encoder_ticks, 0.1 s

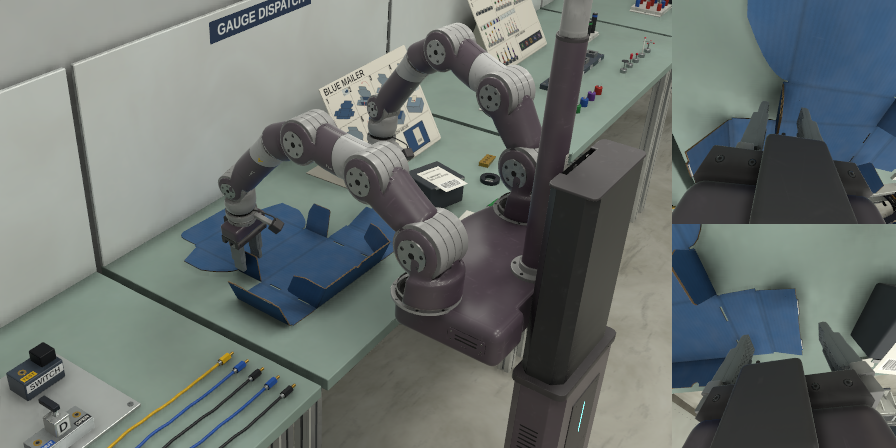R joints 10 32 28 84 5 37 -15, 480 -252 100, -1 6 -100, 1 -100 -6, 94. L joints -4 54 18 65 15 39 -7, 575 118 52, 6 -17 -98, 0 -99 17, 42. Torso joints 737. Base. Camera -586 1309 1174, 52 -67 -53, -79 -62 2
2163,2417,2361,3006,2105,2470,1879,94,2004,2662,2258,2785,2218,2495,1964,42,737,0,0,2048

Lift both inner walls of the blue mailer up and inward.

2163,2416,2362,3007,2106,2469,1879,94,2006,2658,2261,2788,2227,2490,1955,56,737,0,0,2048
